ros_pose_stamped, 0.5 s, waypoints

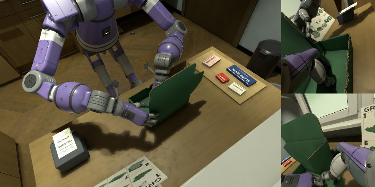R 583 -93 133, -7 76 -64, 100 8 -1, 37, tips 14 16 125, 21 68 126, 4 68 126, -13 67 122. L 507 -17 17, 0 0 -100, -63 78 0, 42, tips 15 -18 124, 21 -76 125, 3 -74 125, -13 -75 121. Base. Camera 874 -296 722, -53 29 -79, 58 81 -9
right_pose: {position: {x: 0.5830, y: -0.0932, z: 0.1331}, orientation: {x: -0.615, y: -0.666, z: -0.284, w: 0.312}}
right_gripper: {position: 0.0368}
right_thumb: {thumb_x: 0.0143, thumb_y: 0.0160, thumb_z: 0.1245}
right_index: {index_x: 0.0209, index_y: 0.0676, index_z: 0.1259}
right_middle: {middle_x: 0.0038, middle_y: 0.0679, middle_z: 0.1256}
right_ring: {ring_x: -0.0129, ring_y: 0.0667, ring_z: 0.1219}
left_pose: {position: {x: 0.5066, y: -0.0174, z: 0.0174}, orientation: {x: 0.335, y: -0.942, z: 0.001, w: 0.000}}
left_gripper: {position: 0.0418}
left_thumb: {thumb_x: 0.0148, thumb_y: -0.0182, thumb_z: 0.1244}
left_index: {index_x: 0.0210, index_y: -0.0756, index_z: 0.1254}
left_middle: {middle_x: 0.0035, middle_y: -0.0743, middle_z: 0.1251}
left_ring: {ring_x: -0.0128, ring_y: -0.0748, ring_z: 0.1211}
base: {forward: 0.0000, left: 0.0000, turn_left: 0.000}

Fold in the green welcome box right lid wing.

right_pose: {position: {x: 0.5886, y: -0.0874, z: 0.1312}, orientation: {x: -0.616, y: -0.666, z: -0.284, w: 0.311}}
right_gripper: {position: 0.0236}
right_thumb: {thumb_x: 0.0160, thumb_y: 0.0267, thumb_z: 0.1235}
right_index: {index_x: 0.0209, index_y: 0.0595, index_z: 0.1249}
right_middle: {middle_x: 0.0037, middle_y: 0.0613, middle_z: 0.1248}
right_ring: {ring_x: -0.0120, ring_y: 0.0597, ring_z: 0.1211}
left_pose: {position: {x: 0.5050, y: -0.0158, z: 0.0032}, orientation: {x: 0.336, y: -0.942, z: -0.002, w: 0.002}}
left_gripper: {position: 0.0268}
left_thumb: {thumb_x: 0.0187, thumb_y: -0.0262, thumb_z: 0.1234}
left_index: {index_x: 0.0210, index_y: -0.0736, index_z: 0.1252}
left_middle: {middle_x: 0.0045, middle_y: -0.0753, middle_z: 0.1251}
left_ring: {ring_x: -0.0128, ring_y: -0.0749, ring_z: 0.1210}
base: {forward: 0.0001, left: 0.0000, turn_left: 0.000}
